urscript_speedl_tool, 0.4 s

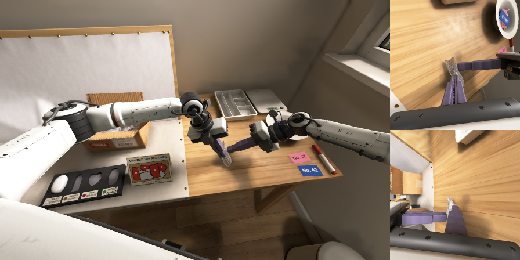R 150 503 345, -72 69 10, 68 72 -10, 0. L 107 490 316, 46 89 -6, 88 -46 -12, 1. Base. Head 15 48. Camera 531, 0 74 67, 100 0 0

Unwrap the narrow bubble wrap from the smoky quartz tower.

speedl(in_tool([-0.001, -0.003, -0.014, -0.02, 0.00, 0.00]), a=5) # right
rq_move(191) # right
speedl(in_tool([0.000, 0.000, 0.000, 0.00, 0.00, 0.00]), a=5) # left
rq_move(253) # left
set_base([0.000, 0.000, 0.000])
set_head([0.00, 0.00])
